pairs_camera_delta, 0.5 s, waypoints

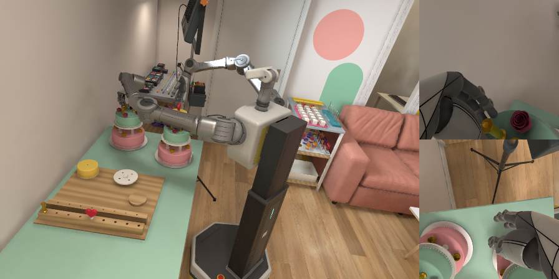R -261 -306 1814, -74 56 -36, 18 68 71, 45, tips 26 88 116, 35 145 115, 6 155 121, -23 146 116. L -537 -219 1766, -18 83 52, 81 43 -40, 29, tips 15 -28 134, 26 -74 135, 6 -73 135, -11 -45 67. Base. Camera 1027, 15 -85 -50

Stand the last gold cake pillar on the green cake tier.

R: position x=+0 y=+0 z=+0 grip=-1 thumb thumb_x=+0 thumb_y=+1 thumb_z=+0 middle middle_x=+0 middle_y=+0 middle_z=+0 ring ring_x=+0 ring_y=+0 ring_z=+0 | L: position x=+0 y=-24 z=-46 rotation rx=+0.2 ry=-1.7 rz=-1.1 grip=+2 thumb thumb_x=+0 thumb_y=+1 thumb_z=+0 index index_x=-1 index_y=-1 index_z=+0 middle middle_x=+0 middle_y=-1 middle_z=+0 ring ring_x=+0 ring_y=+2 ring_z=+4 | base forward=+0 left=+0 turn_left=+0.0
